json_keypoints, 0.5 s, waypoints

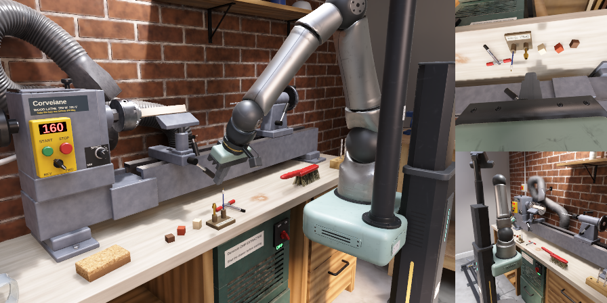R 321 335 159, 51 -3 -86, 3 100 -1, 0. Base. Camera -320 955 451, 68 -70 -23, -72 -69 -1
{"arm": {"points": [259.3, 337.7, 262.3, 320.4, 324.5, 159.5, 321.1, 344.5, 159.2]}, "base": [0.0, 0.0, 0.000]}

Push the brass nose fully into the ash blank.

{"arm": {"points": [252.6, 324.7, 246.8, 315.0, 309.1, 145.0, 316.7, 329.0, 145.0]}, "base": [0.1, 0.1, -0.001]}
